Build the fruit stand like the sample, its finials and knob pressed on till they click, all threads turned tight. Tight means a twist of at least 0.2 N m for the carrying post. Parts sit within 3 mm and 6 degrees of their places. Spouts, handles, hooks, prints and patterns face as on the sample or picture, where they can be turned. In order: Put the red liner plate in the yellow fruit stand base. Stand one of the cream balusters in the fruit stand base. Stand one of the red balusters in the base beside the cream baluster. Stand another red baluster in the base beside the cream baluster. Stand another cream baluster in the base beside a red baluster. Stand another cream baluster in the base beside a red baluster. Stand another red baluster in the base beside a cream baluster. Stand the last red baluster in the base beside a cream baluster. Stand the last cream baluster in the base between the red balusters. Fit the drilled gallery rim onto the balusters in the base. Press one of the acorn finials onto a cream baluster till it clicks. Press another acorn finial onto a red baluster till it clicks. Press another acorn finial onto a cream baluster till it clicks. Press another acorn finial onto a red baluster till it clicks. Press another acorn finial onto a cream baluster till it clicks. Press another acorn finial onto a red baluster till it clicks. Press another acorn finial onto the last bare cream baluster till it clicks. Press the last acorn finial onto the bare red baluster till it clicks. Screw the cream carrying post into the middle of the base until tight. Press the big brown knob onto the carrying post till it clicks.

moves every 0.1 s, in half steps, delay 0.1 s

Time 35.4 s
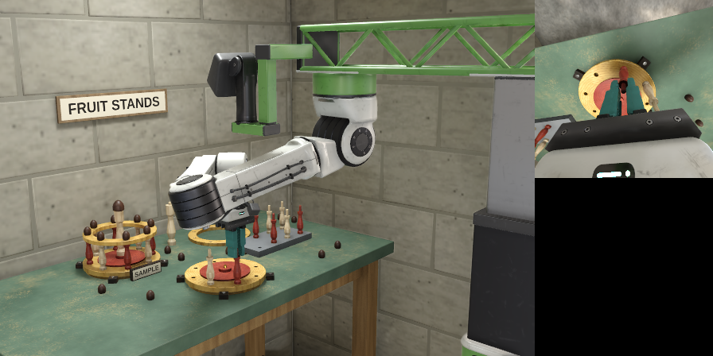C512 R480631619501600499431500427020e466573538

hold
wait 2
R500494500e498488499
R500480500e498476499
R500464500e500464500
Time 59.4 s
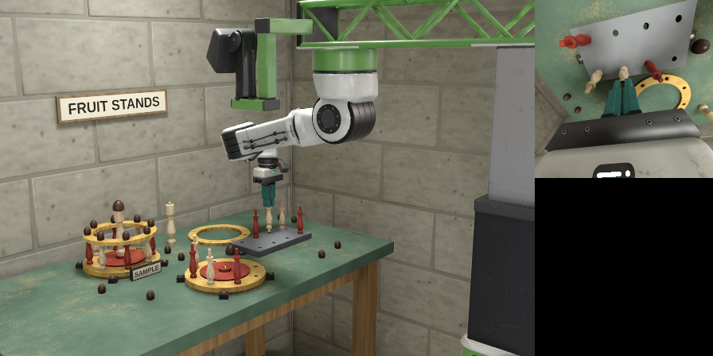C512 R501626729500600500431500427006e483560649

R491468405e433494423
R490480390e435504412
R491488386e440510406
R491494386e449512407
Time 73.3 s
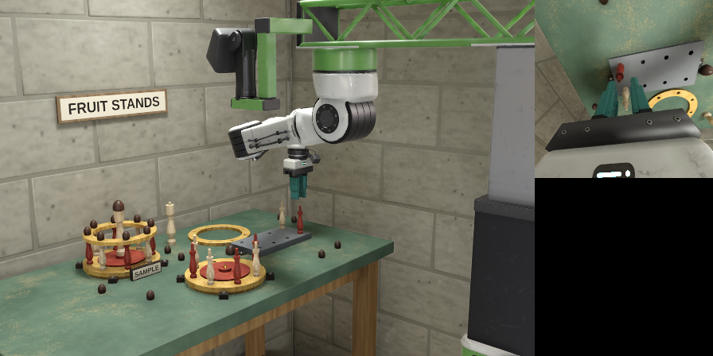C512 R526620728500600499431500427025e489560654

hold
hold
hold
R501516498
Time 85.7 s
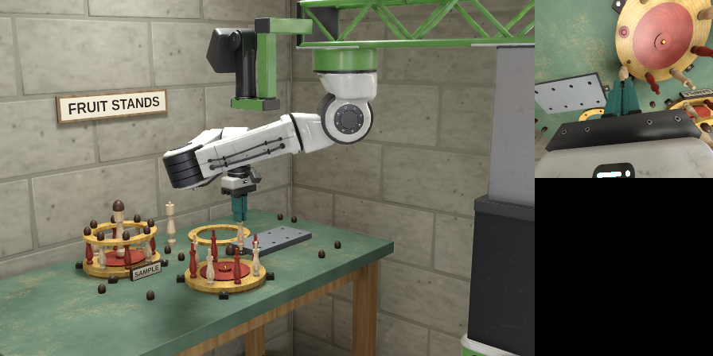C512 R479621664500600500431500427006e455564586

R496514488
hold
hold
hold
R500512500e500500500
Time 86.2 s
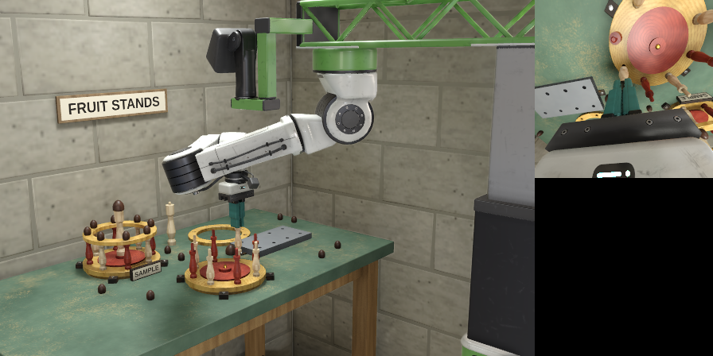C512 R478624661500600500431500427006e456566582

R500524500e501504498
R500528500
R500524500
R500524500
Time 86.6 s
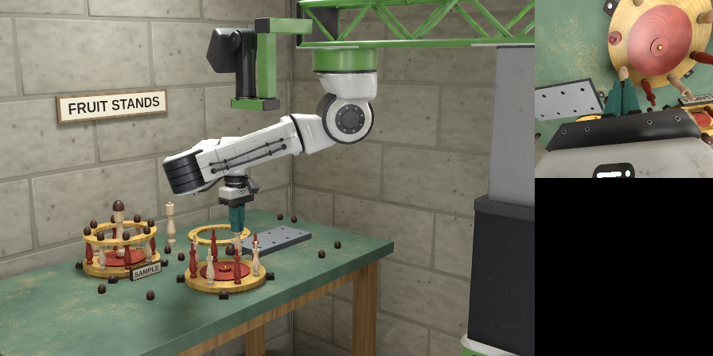C512 R478628661500600500431500427006e456567582

R500524500
R501526498
R501528498
hold
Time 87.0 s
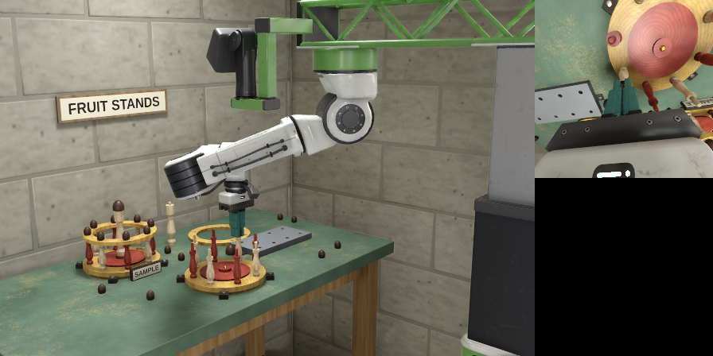C512 R478631662500600500431500427006e457569582

hold
R501514498500500500511
R500502500500500500516
R500500500
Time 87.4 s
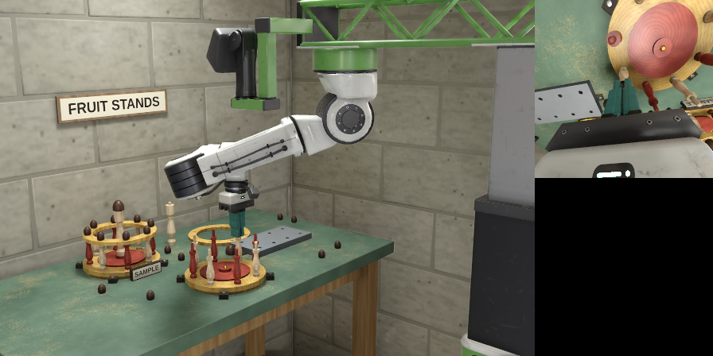C512 R478631662500600500431500427006e457569582

hold
hold
hold
hold
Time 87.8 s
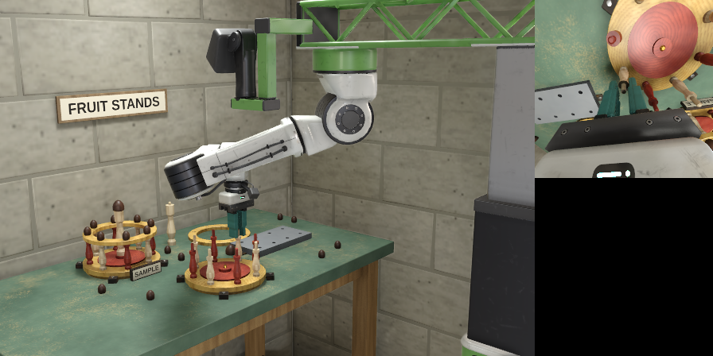C512 R478631662500600500431500427022e457569582

R502496501
R502484501
R500468500500498500500
R499456506500492500500
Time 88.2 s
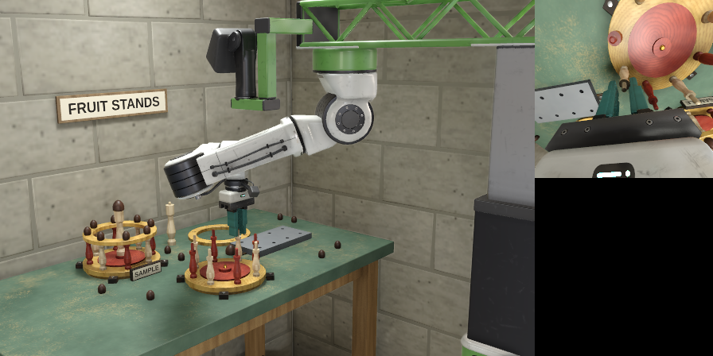C512 R478629662500600500432500427022e457569582

R496452518500484500500e491474518
R488468542500476500500
R479490564500470500523
R474510583500468500500
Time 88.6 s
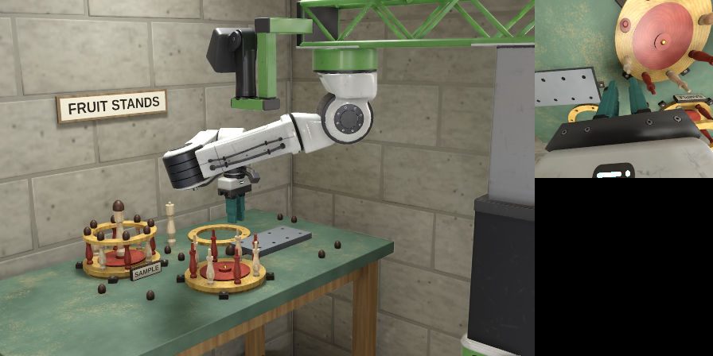C512 R476621668500600500442500418022e455564586

R473520592500466500500
R472528594500466500500e517504586
R471534592502468501500e521504584
R471536592501468503500e528506583
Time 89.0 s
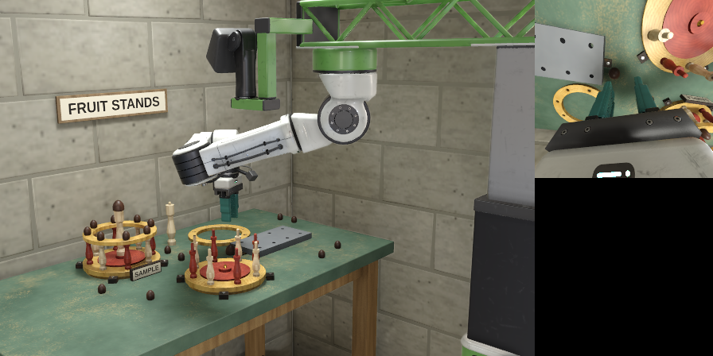C512 R471626687501600499464500407042e458566603

R472540591501468503500e534508585
R472544591502466501500e539506588
R473550585502466501500
R476552572502468501500
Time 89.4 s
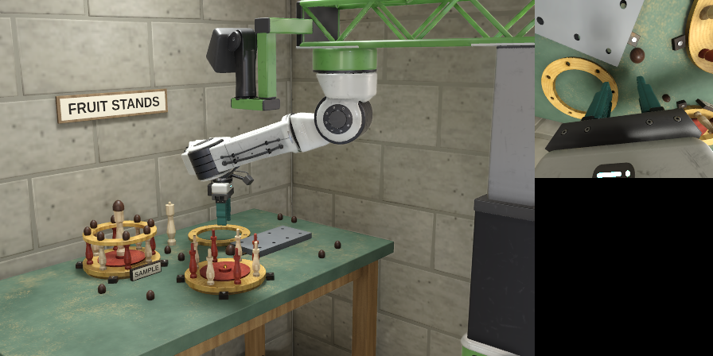C512 R465634706501600499487500401045e465567622

R480552558501468503500
R487542536501466503500
R494532517502470501500
R497518505502480501500
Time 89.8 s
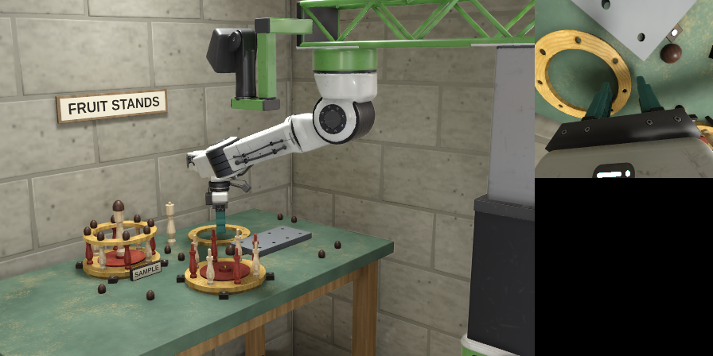C512 R461644716500600499511499401045e475569636

hold
hold
R498500499
R498502499
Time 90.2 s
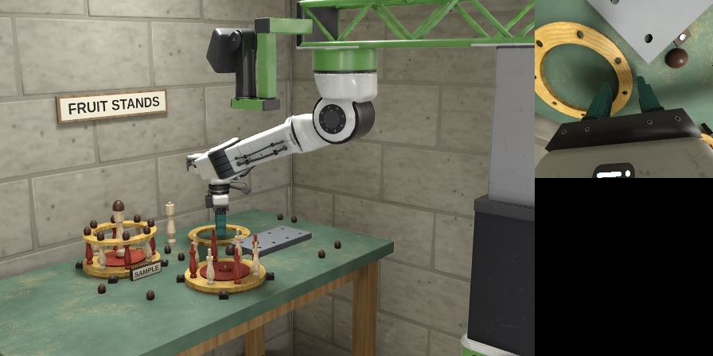C512 R461646717500600500517500401045e476570637

R501516498
R502532497
R502542497
R499540497500502500460
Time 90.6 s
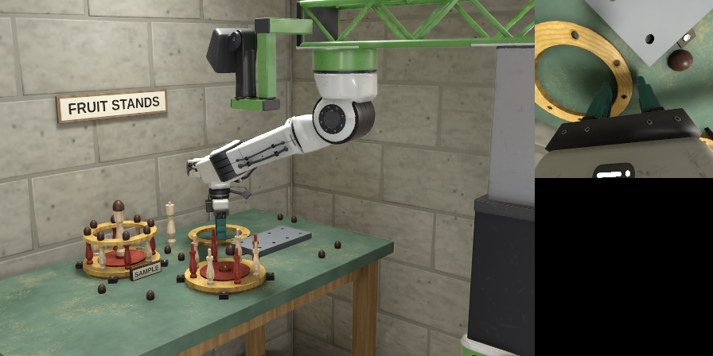C512 R461650716500600500517500401045e477571637

R501528498500502500460
R500512500502500501460
hold
hold
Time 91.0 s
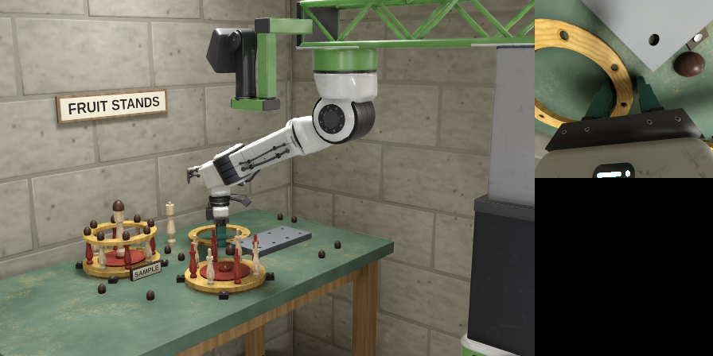C512 R461655716500600500516500401045e479574638

R500498500500500500460
hold
hold
hold
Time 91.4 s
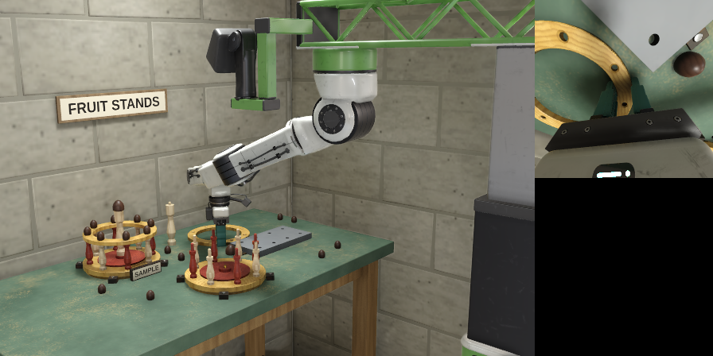C512 R461655716500600500516500401027e479574638

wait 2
R500482500
R501462498
R500434496500502500500e469470481
R503414488500504500500
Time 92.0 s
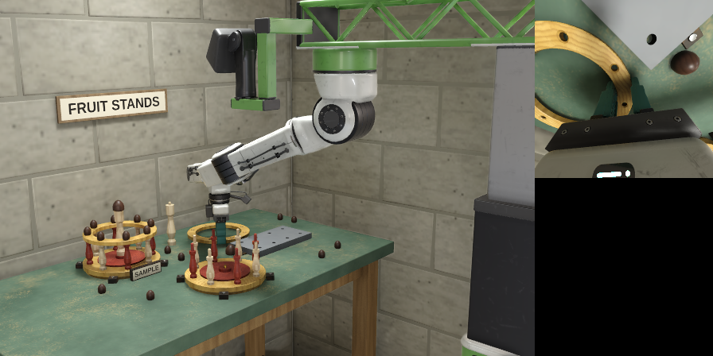C512 R461652716500600500516500401027e478573637

R502402471
R505404451500502500500
R505420428500504500500
R509442409e450490403
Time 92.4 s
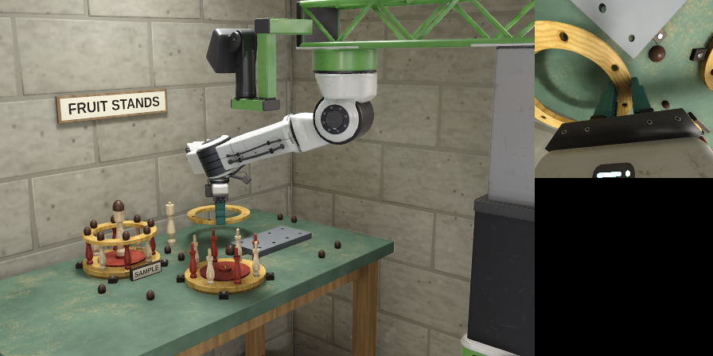C512 R462633710499600500514500401027e468566628

R509462395501502498500e455498394
R510472389501504498500e464504391
R511480387e474510390
R513480388500502500500e482508392
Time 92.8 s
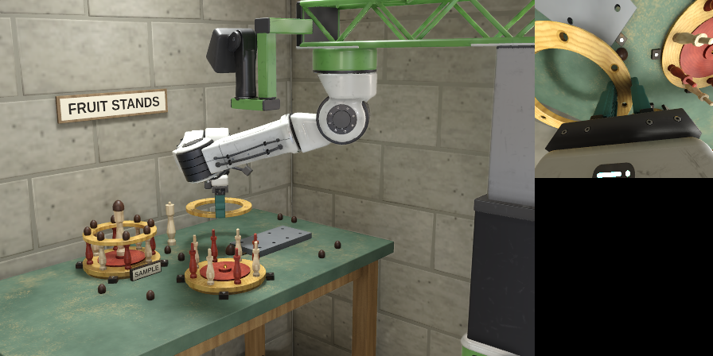C512 R464624689499600500511500401027e459566607

R511480387498502499500e488506394
R510480389498504499500e494504393
R510480389e499502391
R510480389501504498500e506496388
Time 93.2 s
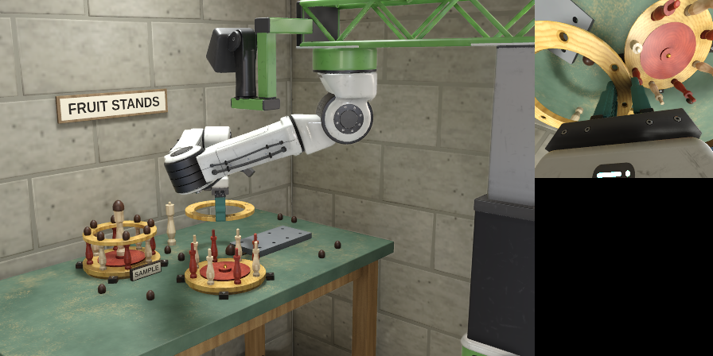C512 R466620666499600500509500400027e456567584

R511480387
R510482389500502500500
R513488388500502500500
R510494389500504500500
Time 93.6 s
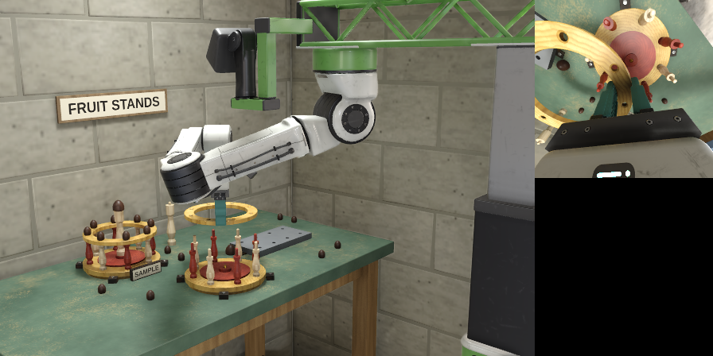C512 R468616642499600500507500400027e459566561

R510506398e545500394
R509518414501502498500e547500409
R507526443501504498500
R504528472
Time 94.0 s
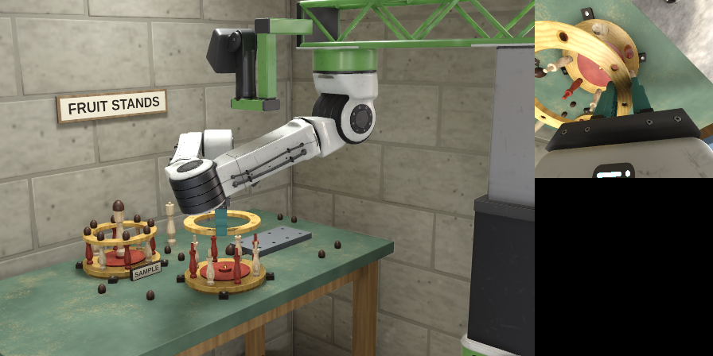C512 R470617621500600500505500400027e468566539

R501518491500502500500
R499504497
hold
hold
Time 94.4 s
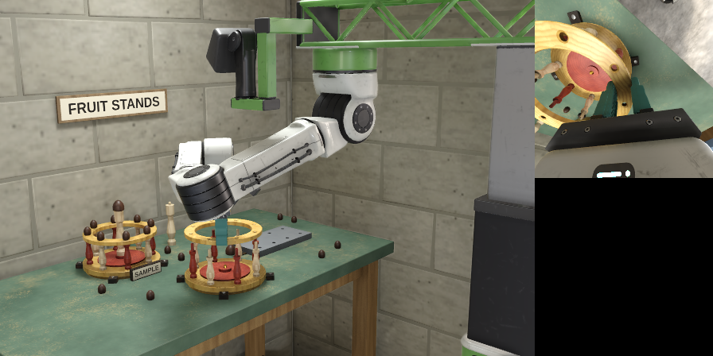C512 R471621617500600500503500400027e471568535

R500514500503502499500
R500528500503504499500
R500532500
R500526500
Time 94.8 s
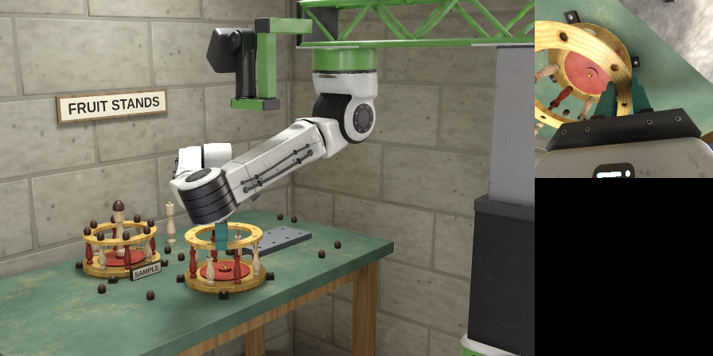C512 R471625617500600500502500400027e472570534

R500526500
R500524500
hold
R500502500
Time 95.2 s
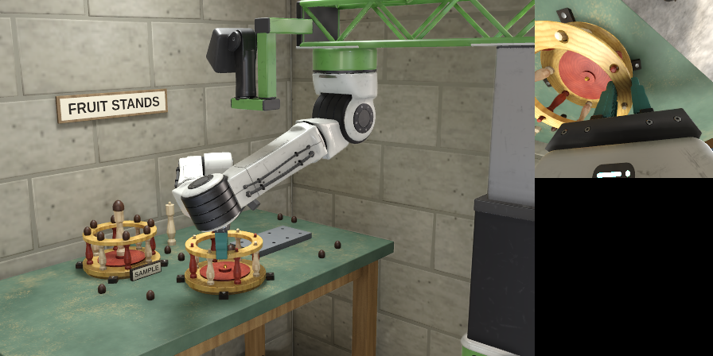C512 R471631617500600500501500400027e473573534

hold
hold
R500502500500500500515
hold
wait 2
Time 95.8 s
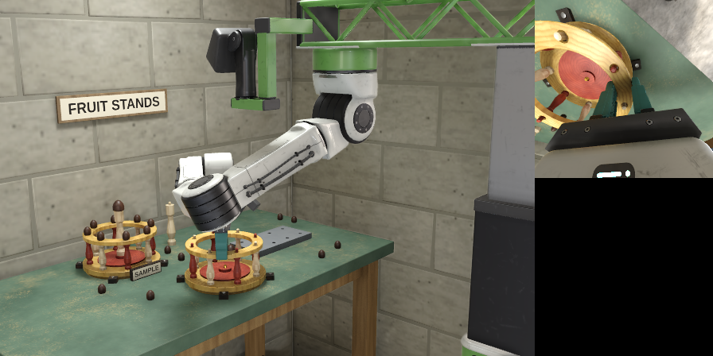C512 R471631617500600500501500400033e473573534

hold
hold
R500490500
R500476500
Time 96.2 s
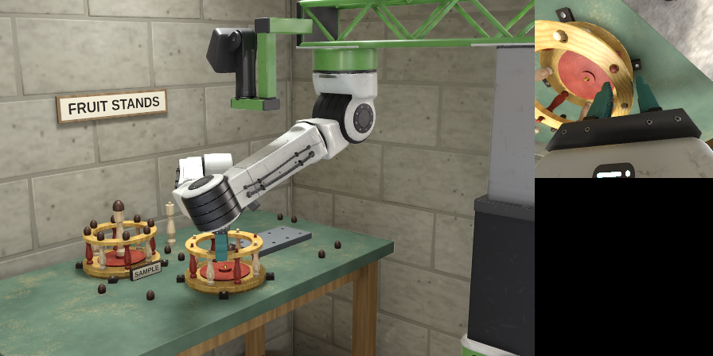C512 R471631617500600500501500400042e473573534

R496460500
R485448498e485466502
R462452493500500500496
R435472488
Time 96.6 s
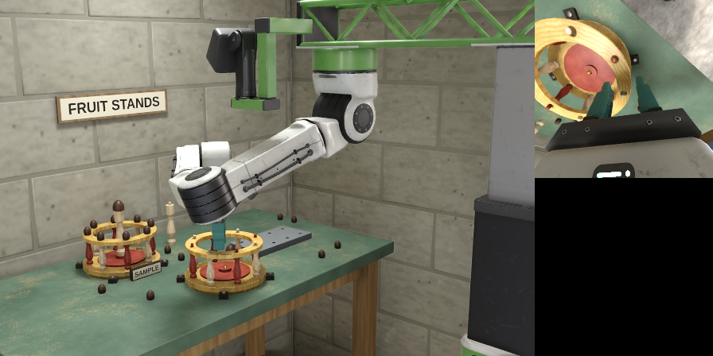C512 R468622617500600500501500400042e472569534

R413496484
R402514484
R400526483
R400536483e493496507
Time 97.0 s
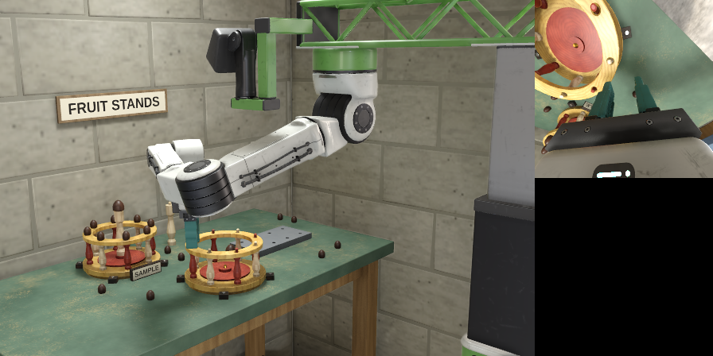C512 R450622613501600500501500400038e471565533

R405546483
R412556483
R426566487
R445572490
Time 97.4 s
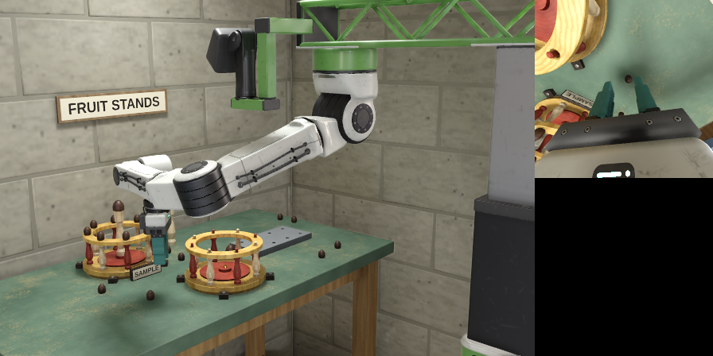C512 R430632610501600500502500400038e469566536

R466566493
R485552498
R496530500
R500512500499500502500
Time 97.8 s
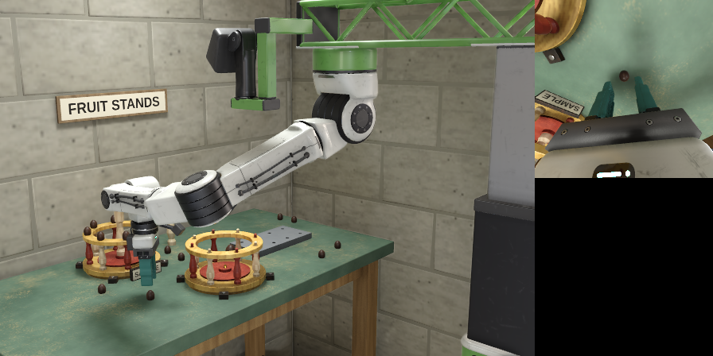C512 R424645609501600500501500400038e469572540

hold
hold
R501516498e500500500
R502532497
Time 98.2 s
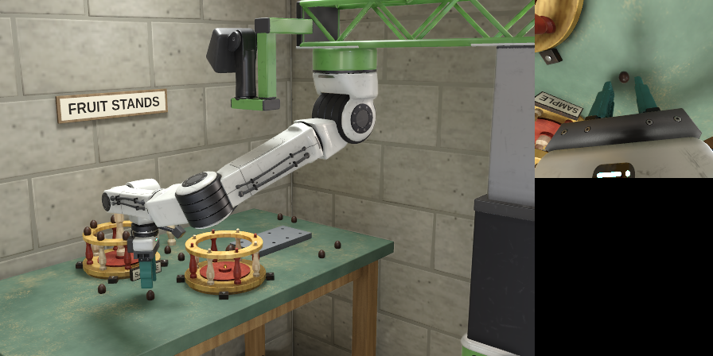C512 R424646609500600500501500400038e469573541

R502542497
R502540501500500500462
R502528501
R500512500
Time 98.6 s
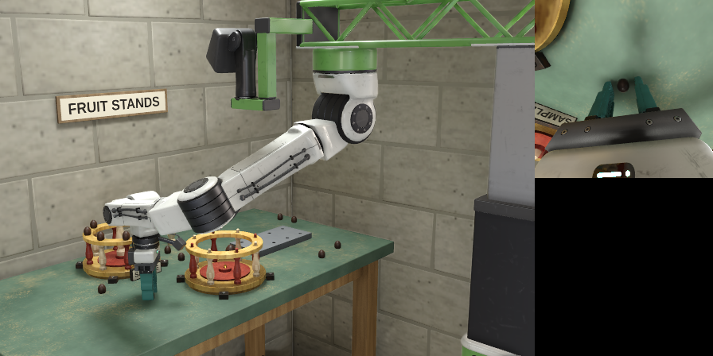C512 R424654608500600500501500400038e470576542

hold
hold
hold
hold
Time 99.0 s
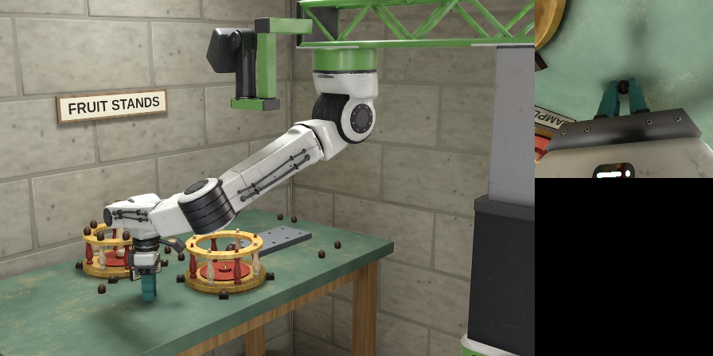C512 R424655608500600500501500400020e470577542

R500500500
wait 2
R502484501
R503466502
R511442502
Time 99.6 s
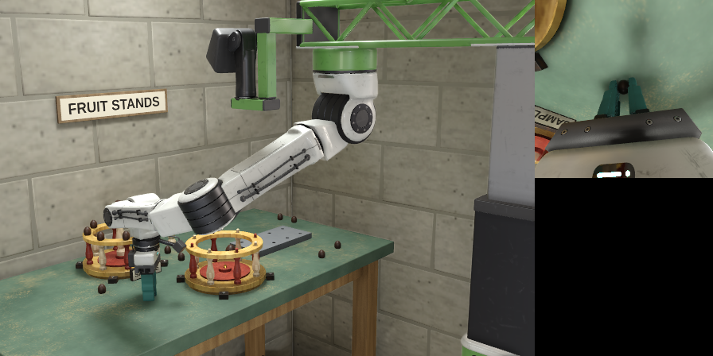C512 R424654608500600500501500400019e470576542

R520424503e495464478
R535414508e494458475
R553412514e498464477
R568420519e501472479
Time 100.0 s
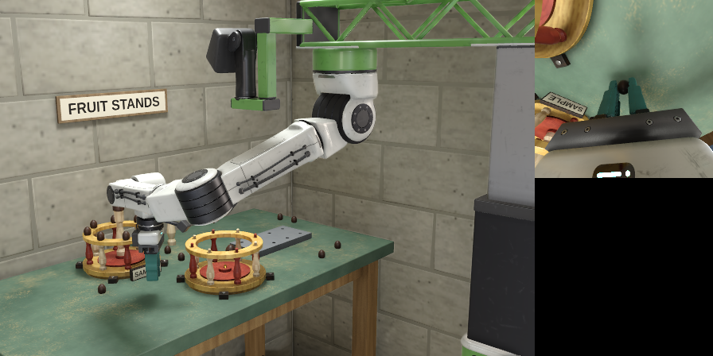C512 R428639609500600500501500400019e469570538

R579430521e501476484
R587442523e499482490
R591450524e498488496
R585458522
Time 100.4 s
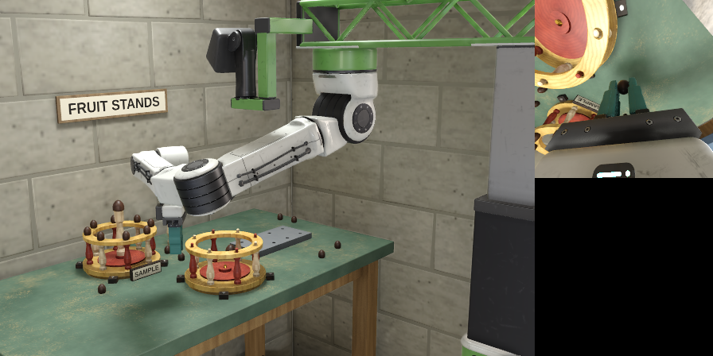C512 R444624613499600500501500400019e469565535

R576468519
R556488516
R536504511
R516506505
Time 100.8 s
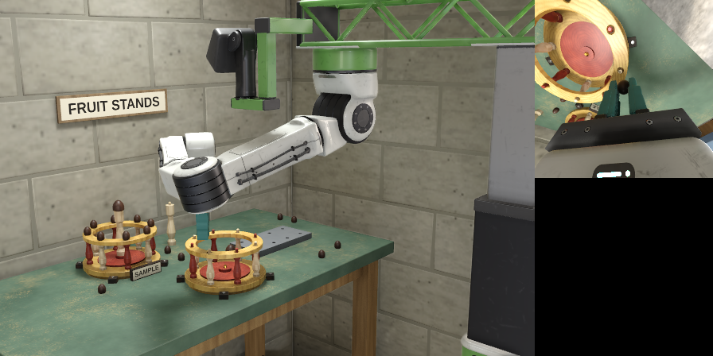C512 R460618617500600500502500400019e469564535

hold
hold
R500514500
R502530501
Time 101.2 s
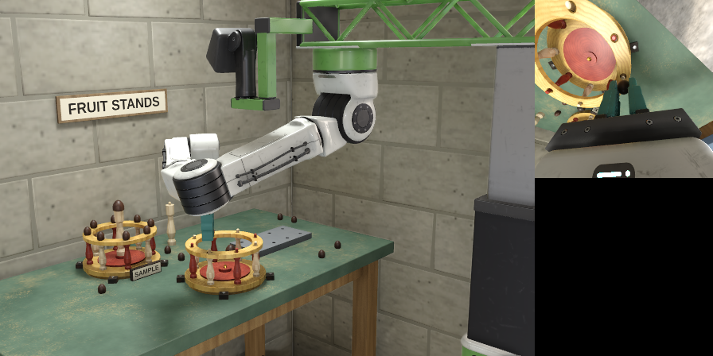C512 R462619618500600500501500400019e469565536

R502534501
R500532500
R500528500
R500526500e504508498
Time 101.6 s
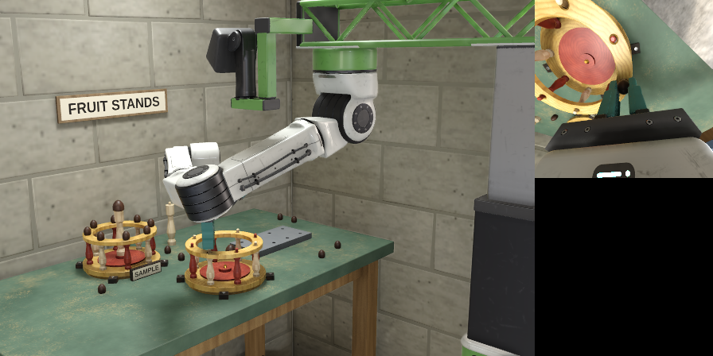C512 R462625618500600500502500400019e470569536

R501524498e504506498
R501528498
R501530498
hold
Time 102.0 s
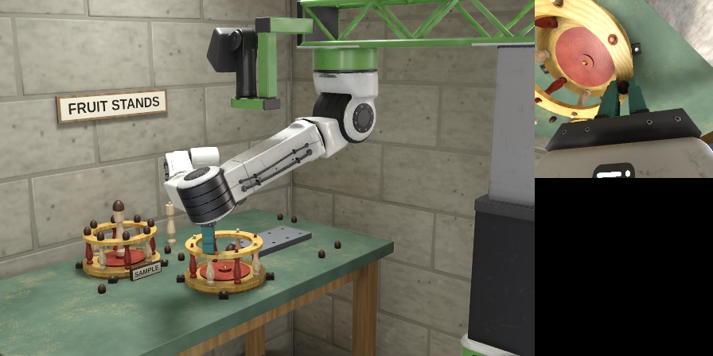C512 R462627618500600500501500400019e471569536

hold
R500516500500500500511
R500504500500500500516
R500500500
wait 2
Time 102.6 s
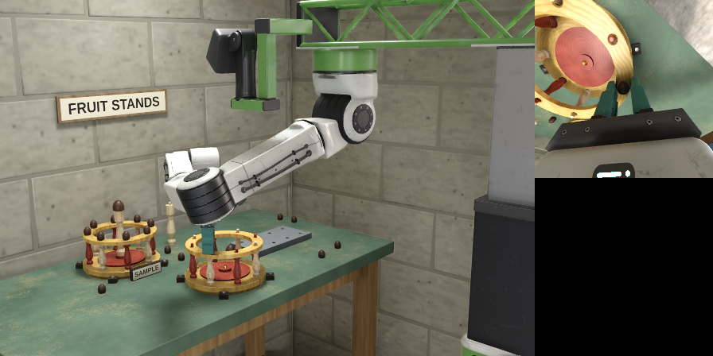C512 R462627618500600500501500400031e471570536

R500496500
R500484500
R498468499
R488456500500502500500
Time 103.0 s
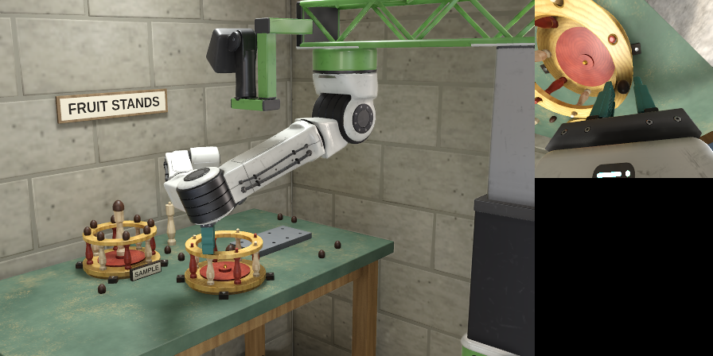C512 R462626618500600500502500400035e471569536

R471456501
R444472503500502500500e483470508
R421494502500502500503
R406514503
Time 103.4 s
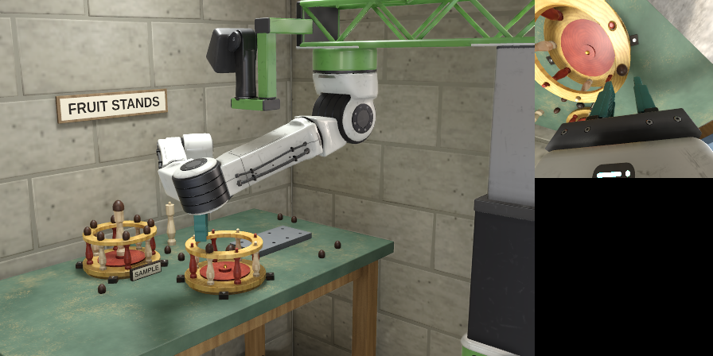C512 R456618618500600500500500400035e468564536

R402524503500502500500
R402530503
R400532501499502502500
R399532503501502503500e480498539
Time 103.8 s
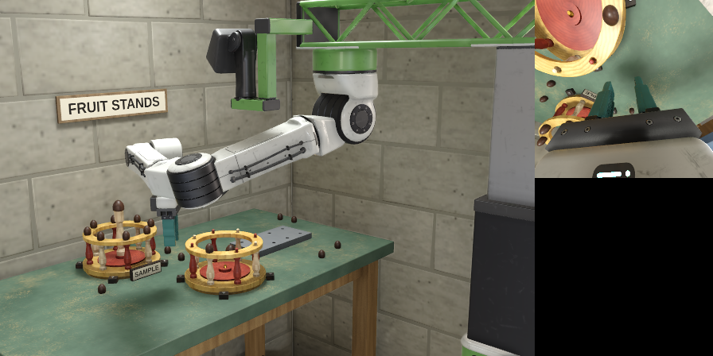C512 R435622619501600500499500400038e465563542

R399532503501502503500e479496546
R401534504501502503500e479500553
R401538504e479504560
R404542504500502500500
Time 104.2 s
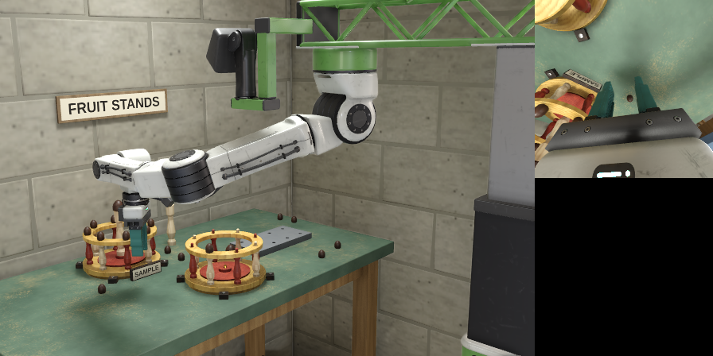C512 R414629620500600500497500400038e460563551

R407544501499504502500
R421548502
R435550502501502503500
R460544501
